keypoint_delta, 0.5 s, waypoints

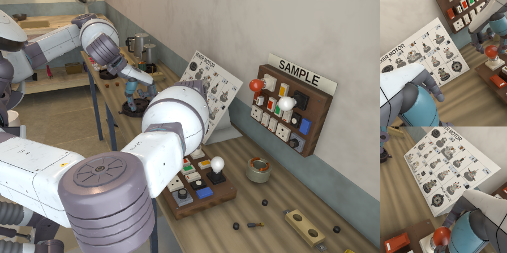R 46 566 813, -1 100 0, 46 0 89, 21, tips 20 30 153, 22 88 155, 9 55 80. L -164 514 944, 0 100 0, -89 0 -45, 31, tips 21 -23 153, 21 -93 155, 9 -55 93. Camera 686, 2 54 84, 100 -4 0

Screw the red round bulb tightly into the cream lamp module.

R501507501494500530507500472t503524494i503479495m500501499 L501501501497500497505500501t500501500i500500500m500500500
